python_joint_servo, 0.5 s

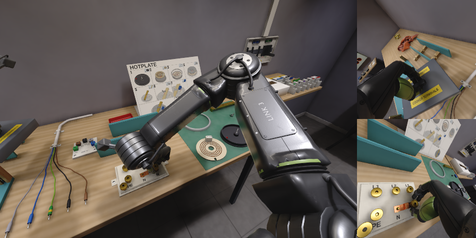R joints 113 27 -117 125 -105 94 -39, 411 -143 887, -1 0 -100, 70 -72 -1, 22, tips 14 28 124, 24 65 125, 6 66 125, -10 43 56, -22 42 51. L joints 100 15 -78 46 48 -109 85, 652 247 1047, -1 0 -100, -39 -92 0, 9, tips 16 -35 124, 24 -59 125, 7 -59 125, -10 -43 56, -22 -41 51. Torso joints 338. Base. Head -32 36. Camera 98 -46 1322, 69 -43 -59, -53 -85 0
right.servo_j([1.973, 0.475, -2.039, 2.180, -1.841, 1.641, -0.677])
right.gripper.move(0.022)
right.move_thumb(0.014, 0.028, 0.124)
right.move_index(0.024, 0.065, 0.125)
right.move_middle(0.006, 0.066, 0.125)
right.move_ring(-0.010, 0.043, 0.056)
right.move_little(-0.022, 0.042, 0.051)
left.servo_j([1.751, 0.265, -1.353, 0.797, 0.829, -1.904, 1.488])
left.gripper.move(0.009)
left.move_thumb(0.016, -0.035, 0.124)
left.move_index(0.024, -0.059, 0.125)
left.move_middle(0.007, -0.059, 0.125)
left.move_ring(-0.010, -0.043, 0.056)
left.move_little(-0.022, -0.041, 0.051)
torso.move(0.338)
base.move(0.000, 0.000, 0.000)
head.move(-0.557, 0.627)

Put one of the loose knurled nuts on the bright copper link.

right.servo_j([2.000, 0.483, -2.016, 2.181, -1.807, 1.655, -0.698])
right.gripper.move(0.029)
right.move_thumb(0.015, 0.024, 0.125)
right.move_index(0.023, 0.069, 0.125)
right.move_middle(0.006, 0.069, 0.125)
right.move_ring(-0.010, 0.040, 0.063)
right.move_little(-0.022, 0.040, 0.058)
left.gripper.move(0.000)
left.move_thumb(0.017, -0.053, 0.117)
left.move_index(0.023, -0.051, 0.122)
left.move_middle(0.006, -0.048, 0.120)
left.move_ring(-0.010, -0.044, 0.055)
left.move_little(-0.021, -0.041, 0.051)
head.move(-0.556, 0.627)
